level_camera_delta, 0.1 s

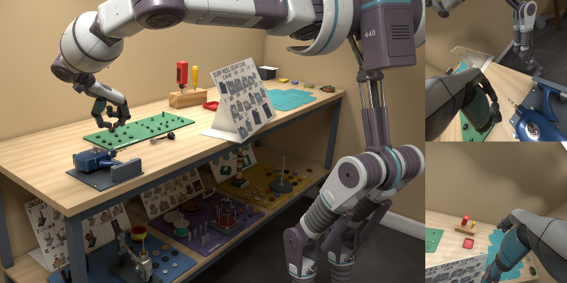R 166 17 1769, 0 100 0, -44 0 90, 119, tips 21 -14 152, 30 130 154, 6 130 155. L -321 461 1264, -4 99 13, -88 2 -48, 0, tips 24 -45 133, 27 -68 135, 9 -55 80. Base. Camera 584, 1 37 93, 100 -3 0

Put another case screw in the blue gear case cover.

R500500500t500500500 L481505451498499500500t501496498i501502498m500500500 B500500500
